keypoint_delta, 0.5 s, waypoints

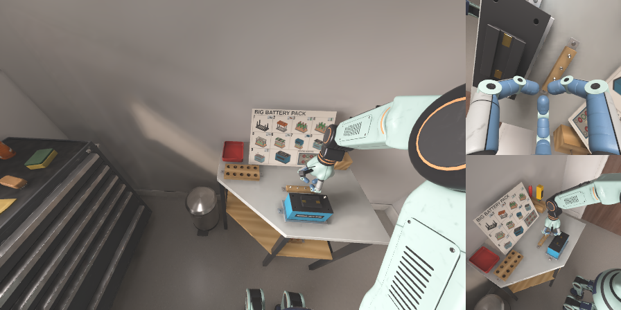R 324 559 366, 0 100 0, 14 0 99, 15, tips 0 -15 132, 14 7 132, -13 7 132. Base. Camera 681, 0 72 69, 100 0 0

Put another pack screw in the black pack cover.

R457572544500500496496500506t500500500i500500499m500500500
